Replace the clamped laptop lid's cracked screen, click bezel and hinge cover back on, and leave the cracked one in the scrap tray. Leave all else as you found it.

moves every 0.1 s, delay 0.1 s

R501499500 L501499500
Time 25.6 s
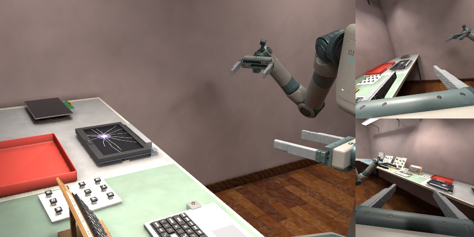C520 R580586628455517412411504546128e670631667 L580596475434510574575505566128e684648439

R501496500 L501497500
R501490500e500491500 L501490500e500491500
R501481499e500482500 L501481499e500482500
R501472499e500474500 L501472499e500474499
R502466499e499470502 L502467499e498471497
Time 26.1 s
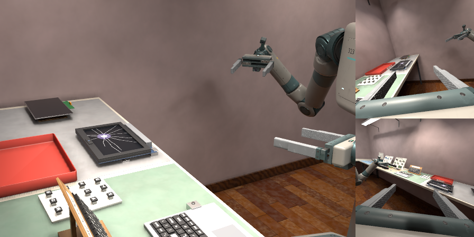C520 R580583628455517412411504546128e670628668 L580594475434510574575505566128e684646438

R502466500e499470503 L502467500e498471497
R501469500e499471502 L501469500e498472498
R501472500e500473500 L501472500e500473500
R501473500e500473499 L501473500e500473501
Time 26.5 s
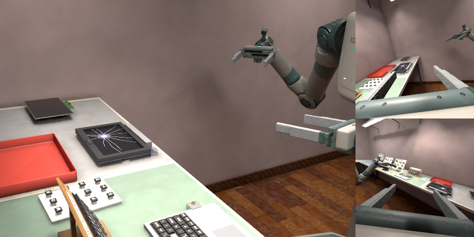C520 R580573628455517412411504546128e669619669 L580583475434510574575505566128e683636437

R501476499e502475497 L501477499e503474504
R501484499e502481496 L501484499e504480505
hold
hold
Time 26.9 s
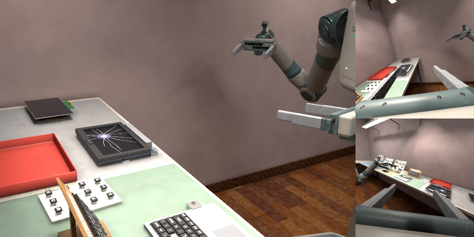C520 R580565628455517412411504546128e670610668 L580576475434510574575505566128e684628438

hold
hold
R502498500 B501499501
B504495504
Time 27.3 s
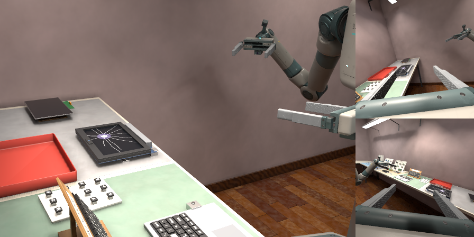C520 R580565628456517412411504546128e670610667 L580575475434510574575505566128e684627439

B509488509
B515481516
B522474522
B528467527
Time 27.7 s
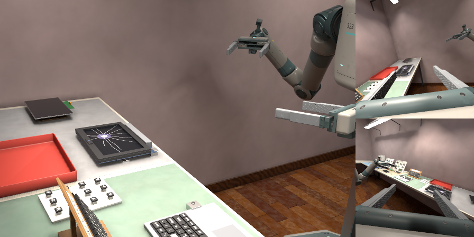C520 R572564628458517411410503543128e662610671 L578575476431510572572505569128e683627442

B532461532
B536457536
B539453539
B542450542
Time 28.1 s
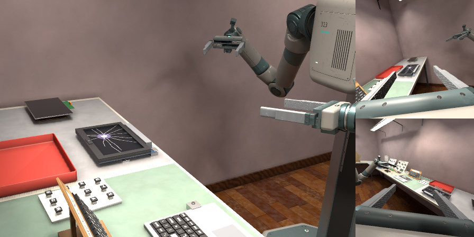C520 R546564631468517407406504533128e634610681 L566575479424510565565505576128e675627455

B544449544
B546448545
B546447545
B544448545
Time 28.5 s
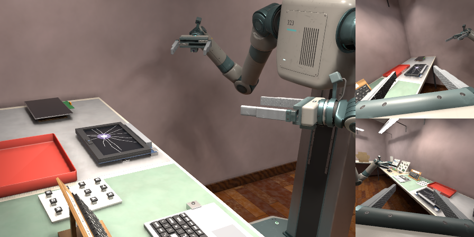C520 R511564629480517403402504521128e593610690 L552575482416510554555505584128e664627472

B542450543
B540453540
B537457536
B532462532
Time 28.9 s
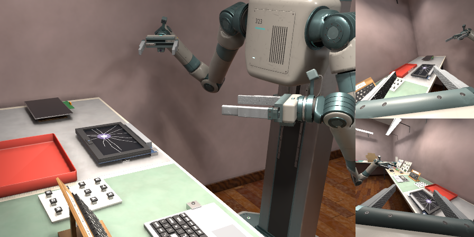C520 R479565624493517402400504508128e552610695 L538575483410510543544505590128e650627487

B527467528
B522473523
B517480517
B510487511
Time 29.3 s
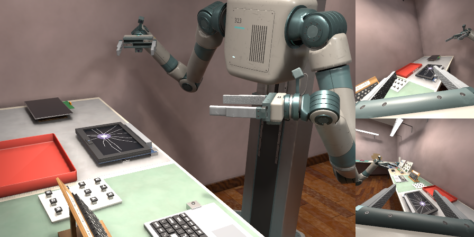C520 R460565618501517401400504500128e524610694 L530575482407510536537505593128e640627496

B504494505
hold
hold
hold
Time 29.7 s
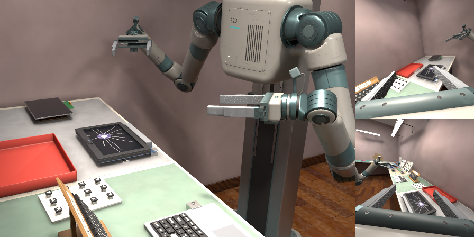C520 R457564617502517401400504499128e518610694 L529575482407510535535505593128e638627498

hold
hold
L501499501
hold
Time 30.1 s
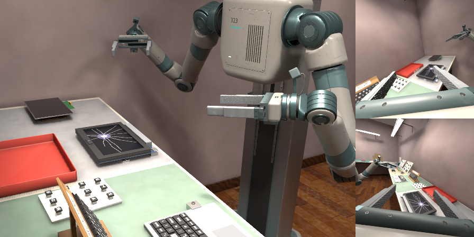C520 R457565617502517401400504499128e518610694 L528575482407510535535505593128e638627498

hold
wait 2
R501506493503498501500 L491504506498502498500
R501515486507496502500 L479509513496505495500
R501525476512493504500 L463516521493509491500
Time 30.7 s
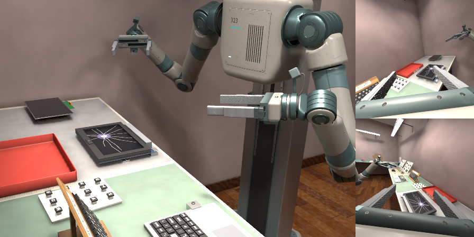C520 R457565616502517402400504498128e518609694 L528575482407511535536506593128e637627498

R501533469516491505500 L452521527491512488500
R501538464518489506500 L445524531489513487500e444491463
R501541463520489506500 L443526532488514486500e436489465
R501541463520489506500 L442526533488514485500e430486469
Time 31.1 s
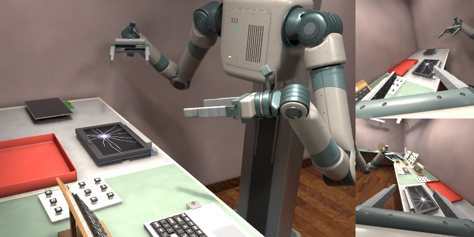C520 R457575607510532406401500489128e511607695 L514581490414524544547509588128e625625488

R501541464520489506500 L442526533488514485500e427483473
R501541463520489506500 L442526533488514485500e424480478
R500541463520488506500 L442526533488515485500e423477484
R500541464520488506500 L443526532488515485500e422474489
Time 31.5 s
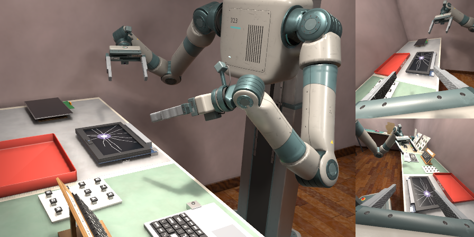C520 R457588595519553417403497476128e497600695 L494590501427544553562510578128e602621479

R499540465520489507500 L443525532488515485500e422471494
R500540466520489507500 L443525532488514485500e422469499
R499537467519490507500 L443524532488514486500e422465504
R499532472516491505500 L444524531488514486500e424462509
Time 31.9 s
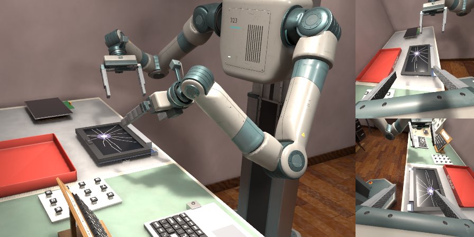C520 R456602583525571435407498462128e480593691 L475599511446562557576508565128e577612476

R499525477513493504500 L446523529488514486500e427460514
R500515485508496503500 L454520525490512488500
L464515520491509491500
L478509512494505495500
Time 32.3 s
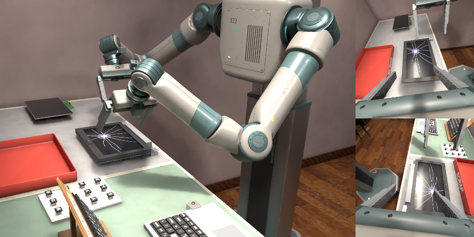C520 R456612574527582450411500454128e468591680 L456607520466576556586502551128e553599480

hold
hold
L500499500500500500500
hold
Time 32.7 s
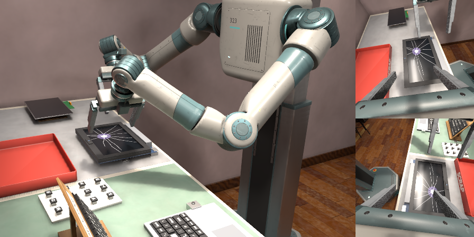C520 R456612574526583450411500454128e467591679 L451609524472580553588500547128e545594482

hold
hold
L502499500
hold
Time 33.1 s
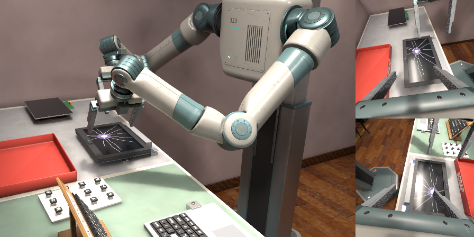C520 R456612574526583450411500454128e467591679 L451609524472580553588500547128e545594482

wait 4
R502498500
R503498500 L502498500
hold
hold
hold
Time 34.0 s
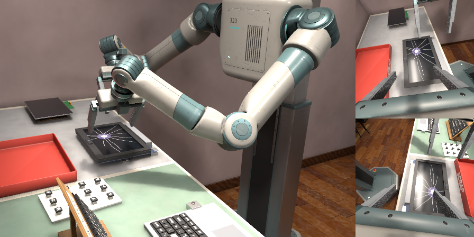C520 R456612574526583450411500454128e467591679 L451609524472580553588500547128e545594482

R507504494500499500478
R514509487500499500460
R524517478500499500460
R531522473500500500460
R532527472500500500466
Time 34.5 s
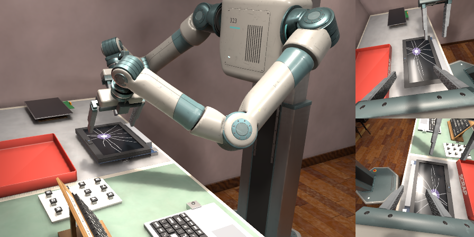C520 R459615571527583451412500453073e468594676 L451609524472580553588500547128e545594482

R529528474500500500490e515528478
R521527481
R513524489
R506517495
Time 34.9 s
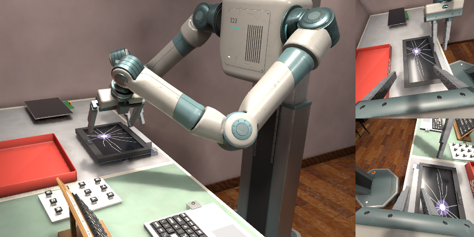C520 R469624562527583451412500453038e472602670 L451609524472580553588500547128e545594482

R503510498
hold
hold
hold
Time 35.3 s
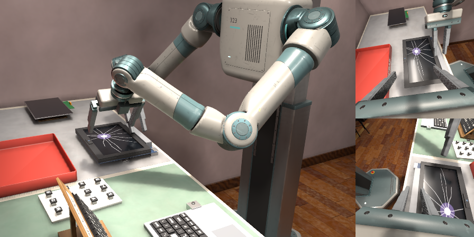C520 R470629561527583451412501453038e475604669 L451609524472580553588500547128e545594482

R501499500500500501462
hold
R502499501
hold
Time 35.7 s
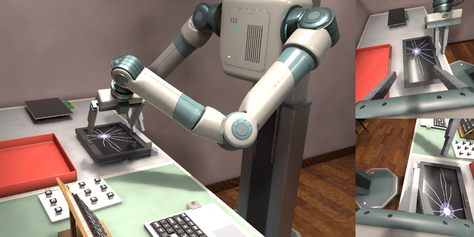C520 R470629561526583451412500453022e475604669 L451609524472580553588500547128e545594482

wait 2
R502495500
R501488500
R501476500
R499465503
R489464514
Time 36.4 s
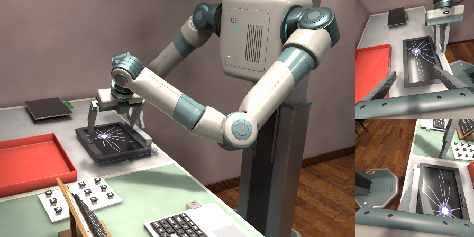C520 R470624561526583451412500453022e473603669 L451609524472580553588500547128e545594482

R478468528e488476521
R467480542e496473535
R461491550e504473542
R458499554e508473542
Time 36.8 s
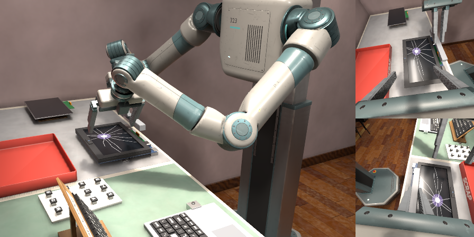C520 R462615570526583451412500453021e469596674 L451609524472580553588500547128e545594482

R456502554500500500500 L500499501500500500485
R456503555 L494502506
R456504555 L485506513500500500471
R455504555e507480523 L473511523
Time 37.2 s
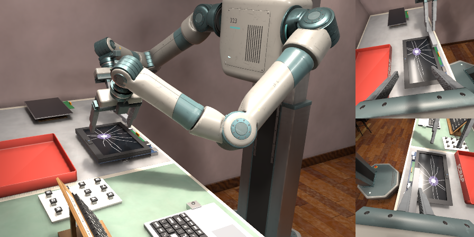C520 R447616588527582450412500453021e472588688 L450610525472580553588500547099e545594482

R455504555e505483518 L463515531500500501469
R456505555e502484514 L457518536
R458508553e500487510 L456520537500499501483
R466521544 L461526533
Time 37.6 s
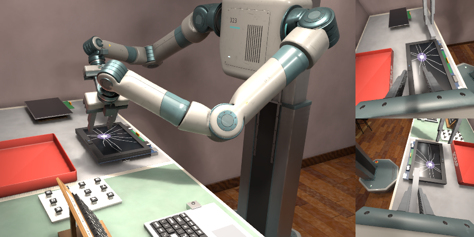C520 R432618606527582450412500453021e475581696 L437615534472580554589500546040e537591490

R476533532 L470532526
R487538518 L482533515
R495534508 L492529507
R499523503 L498520502
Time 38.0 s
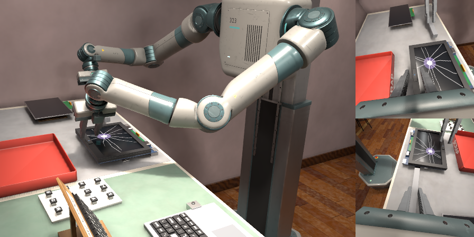C520 R424628616527582450412500453021e476581697 L428625542472580553588499547038e530588499

R501513501 L500511500
R501505500
hold
hold
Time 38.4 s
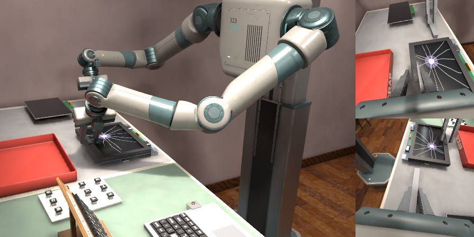C520 R423633616527583451412500453022e477583696 L427630543472580553588500547038e530589501

R501500500500500500516 L502499500500500500462
hold
hold
L502499500
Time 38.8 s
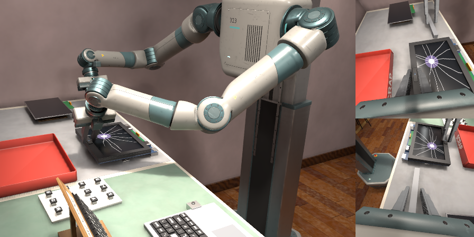C520 R423633616527583451412500453037e477583696 L427630543471580553588500547022e530589501

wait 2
L502494500e497498504
R502496500 L502487500
R502486500 L502472500
R504473498 L505460497
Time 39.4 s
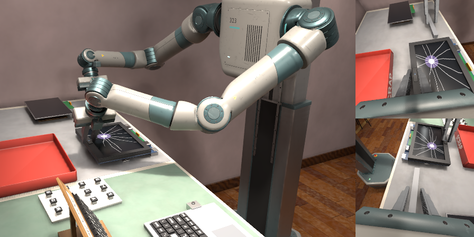C520 R423633616527583451412500453037e477583696 L427629543471580553588500547022e530589501

R512463488e494491501 L514458485
R523460476e495495499 L525463471
R535470463 L536476457
R543482453499500500500 L543488449e530515464
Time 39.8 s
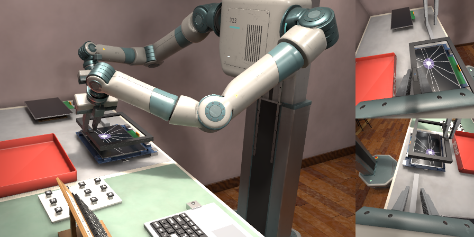C520 R426624613527583451412500453037e476581697 L430617539471580553588501547022e531587496

R549493447498500499500 L547496445e535517464
R551497445 L548499444e537516464
R551498445 L548500444e539512464
R551498445498500499500 L548501443e539510464
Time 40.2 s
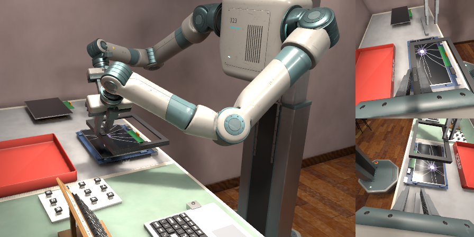C520 R441620597527583450412500453037e476585694 L444614522471580553588501548022e543593484

R551499445 L549501443e540508465
R549500445498500499494 L549501443e540506467
R545505447 L548500443e543499461
R540510450498500499487 L548500443e546493458
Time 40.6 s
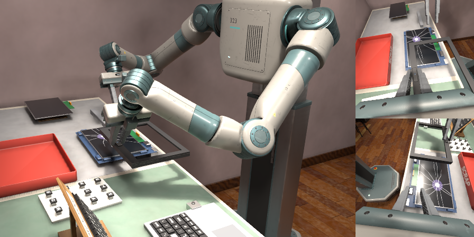C520 R457620579527582449412500453037e474593685 L460614503471580553588500547022e556596472

R532514457 L547500444
R524514465 L546500446
R515510478 L540500454
L532499464
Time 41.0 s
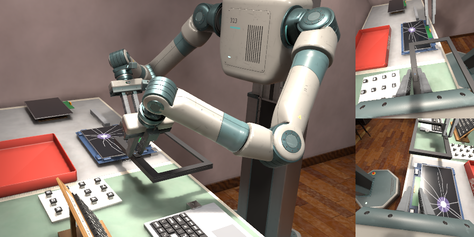C520 R468624564528581448412500453024e474602674 L475615485471580553588500547022e572595459

L520499477
hold
hold
hold
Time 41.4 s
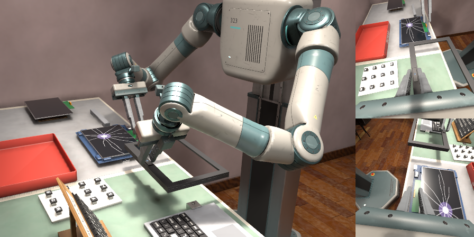C520 R470625562528581448412500453024e475604671 L483615475471580553588500547022e579593454

L502499500
hold
R501502500500500500495
R501506500
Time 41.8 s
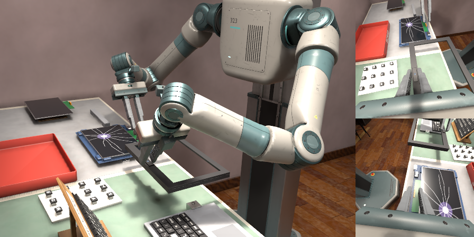C520 R470625562528581448412500453024e475604671 L483615475472580553588500547022e580593454

R500511499500499500496
R500513499
R500511499
R501508500
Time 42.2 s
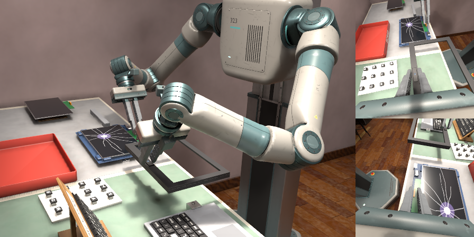C520 R469629561529581448412500452015e476605671 L483615475472580553588500547022e580593454

hold
hold
R501500500
R501500500500500501485
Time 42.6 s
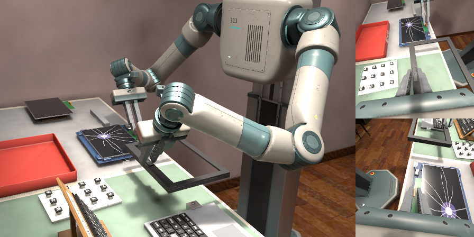C520 R469631561529581448412500452015e477605672 L483615475472580553588500547022e580593454

hold
hold
hold
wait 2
R501490500
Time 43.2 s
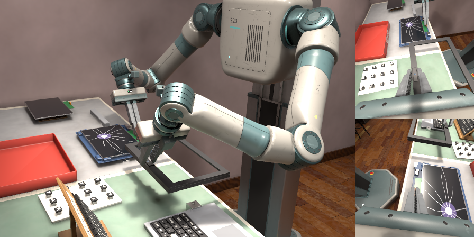C520 R469631561528581448412500452003e477605672 L483615475472580553588500547022e580593454

R500479500e490496493
R494464496e481492486
R486456491
R472464481 L501499500
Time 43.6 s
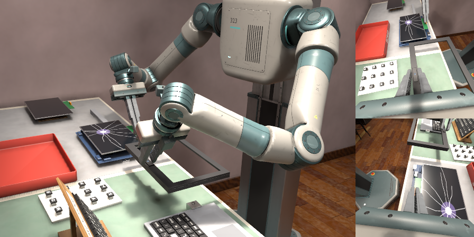C520 R468624561528581448412500452003e474604670 L483615475472580553588500547022e580593454

R457478472
R447491466
R442497463e474495452
R442499462e476494450
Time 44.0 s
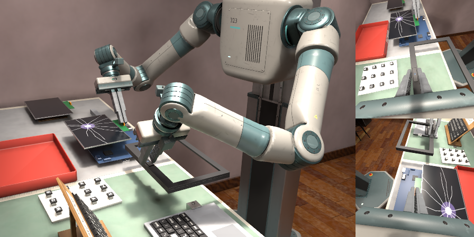C520 R454617552529581449412501452003e464600659 L483615475472580553588500547022e580593454

R442500462e477492449
R441500462e477488449
R441501462e478485449
R440501462e478481448
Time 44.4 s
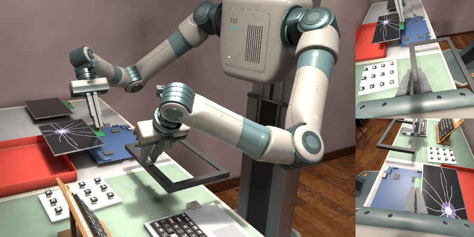C520 R435618539530581449413501452003e456598643 L483615475472580553588500547022e580593454

R441501462e479478447
R442500463e480474445
R444500464
R452500469
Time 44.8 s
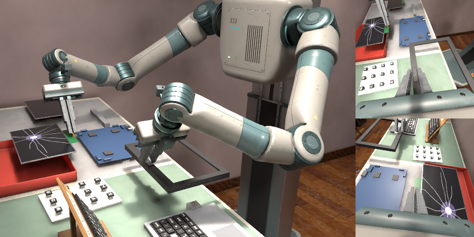C520 R416618527530580449413501452003e449591626 L483615475472580553588500547022e580593454

R462500476
R477500485
hold
hold
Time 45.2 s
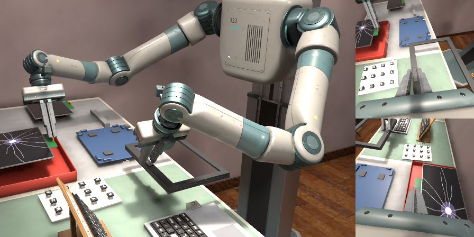C520 R404619519529581449412501452003e445582612 L483615475472580553588500547022e580593454

R499499501500501501500
R500499501
hold
hold
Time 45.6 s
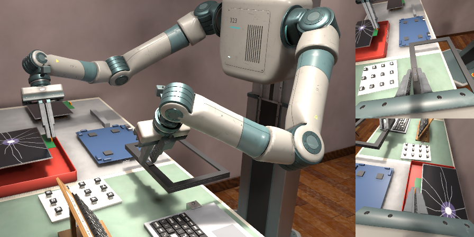C520 R403619519528581449412501453003e445582612 L483615475472580553588500547022e580593454

R500507500499500501500
R499516500
R499528501
R499534501
R500534501
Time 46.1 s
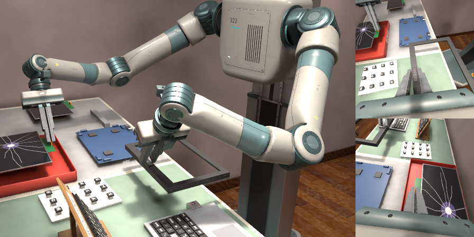C520 R403623519528581448412500453003e445583611 L483615475472580553588500547022e580593454

R501528500
R501519500
R501510500500500501512
hold
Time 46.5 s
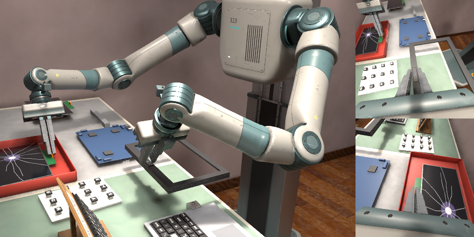C520 R402634519528581448412500453003e447586611 L483615475472580553588500547022e580593454

hold
R502500501500500500500
hold
hold
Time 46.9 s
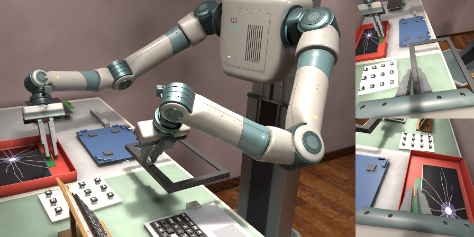C520 R402635519528581448412500453015e447586611 L483615475472580553588500547022e580593454

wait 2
R501499500
R501492500
R501481500e498496495
R500465503
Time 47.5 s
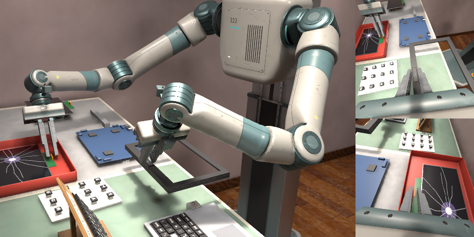C520 R403634519528581448412500453015e447586611 L483615475472580553588500547022e580593454

R500451507
R498449519501500501500
R496460538503500501500
R494475555504499502500
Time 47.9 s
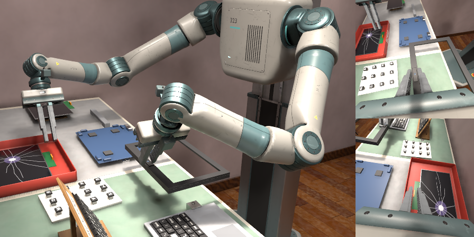C520 R402620522527581449412500453015e445583613 L483615475472580553588500547022e580593454

R492489566504499502500
R492496570504499502503e499499545
R491500571505499502500
R492501571505499502500
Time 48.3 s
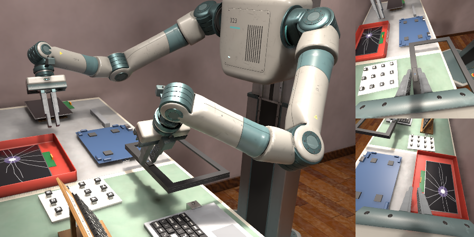C520 R399616543525584452412499452018e443581628 L483615475471580553588500547022e580593454

R491501570505499502500
R491501571505499502500
R491500571505499502500
R492500571505499502500e506491543
